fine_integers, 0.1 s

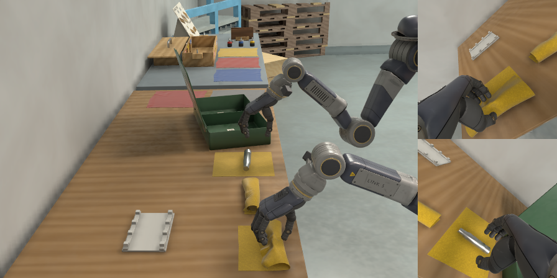R 575 -116 952, -1 0 -100, 100 0 -1, 50, tips 15 14 124, 21 79 126, 4 79 125, -12 80 122, -28 81 109. L 547 362 877, 0 0 -100, -100 1 0, 32, tips 15 -24 124, 21 -71 125, 4 -71 125, -12 -72 122, -28 -74 109. Base. Camera 621 1350 1542, 7 -92 -38, -100 -6 -4
57489,-11596,95177,-22200,-22165,49,4988,1532,1446,12434,2116,7933,12575,390,7934,12545,-1208,7955,12169,-2776,8141,10941,54731,36209,87720,22072,-22337,-29,3198,1522,-2377,12381,2104,-7075,12495,384,-7075,12527,-1214,-7170,12163,-2768,-7392,10902,0,0,0

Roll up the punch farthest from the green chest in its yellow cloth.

57488,-11604,95174,-22197,-22161,45,5001,1537,1483,12430,2113,7938,12573,396,7894,12540,-1205,7973,12172,-2694,8141,10922,54754,36268,86979,22083,-22337,-24,3418,1520,-2203,12406,2101,-7128,12504,380,-7101,12533,-1217,-7163,12166,-2761,-7375,10901,-23,-21,0
